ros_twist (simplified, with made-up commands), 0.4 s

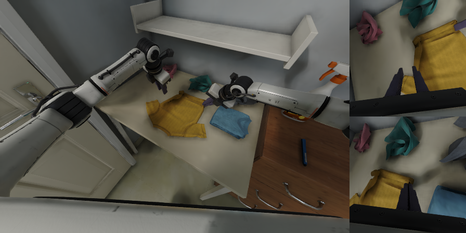R 634 -148 825, 47 29 -83, -30 -84 -46, 2. L 660 99 896, 36 -7 -93, -63 -75 -18, 30. Base. Head 3 52. Camera 145 4 1308, 62 3 -78, 5 -100 0

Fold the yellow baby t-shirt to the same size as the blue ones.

right_twist: {linear: {x: 0.000, y: 0.000, z: 0.000}, angular: {x: 0.00, y: 0.00, z: 0.00}}
right_gripper: {position: 0.004}
left_twist: {linear: {x: -0.025, y: 0.151, z: -0.037}, angular: {x: 0.02, y: 0.29, z: -0.31}}
left_gripper: {position: 0.033}
cmd_vel: {linear: {x: 0.000, y: 0.000}, angular: {z: 0.000}}
head: {pan: 0.00, tilt: 0.00}
